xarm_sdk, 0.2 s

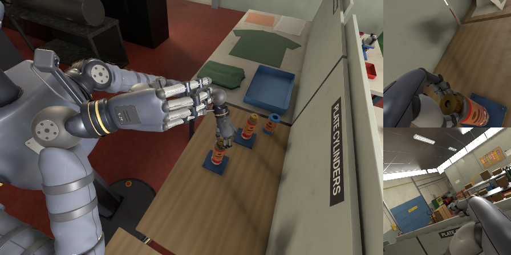R 456 115 698, 32 93 -18, 89 -23 38, 96, tips 15 -12 123, 21 106 124, 4 106 125, -13 107 122, -28 104 102. L 549 354 210, 0 0 -100, -74 67 1, 31, tips 15 -24 124, 24 -70 125, 6 -71 125, -10 -40 59, -21 -40 54. Base. Camera 569 -141 918, -20 58 -79, 94 35 2
right.set_servo_cartesian([455.8, 115.5, 698.4, 115.4, -65.1, 137.7])
right.set_gripper_position(850)
right.move_thumb(14.9, -12.0, 123.1)
right.move_index(21.1, 105.6, 124.2)
right.move_middle(3.9, 106.3, 125.3)
right.move_ring(-12.5, 106.7, 121.6)
right.move_little(-28.1, 104.4, 102.2)
left.set_servo_cartesian([548.9, 354.0, 210.3, 179.7, 0.1, -132.2])
left.set_gripper_position(275)
left.move_thumb(15.1, -24.5, 124.3)
left.move_index(23.9, -70.4, 125.3)
left.move_middle(5.6, -70.8, 125.1)
left.move_ring(-9.7, -39.9, 59.5)
left.move_little(-21.2, -39.7, 53.9)
base.move(0.0, 0.0, 0.0)

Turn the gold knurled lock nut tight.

right.set_servo_cartesian([455.4, 114.7, 698.5, 115.3, -65.1, 137.8])
left.set_servo_cartesian([548.5, 352.8, 211.1, 180.2, -0.1, -159.2])
left.set_gripper_position(145)
left.move_thumb(14.8, -30.8, 123.2)
left.move_index(23.1, -64.4, 124.1)
left.move_middle(5.9, -66.4, 123.9)
left.move_ring(-9.7, -40.9, 58.5)
left.move_little(-20.8, -39.9, 53.7)
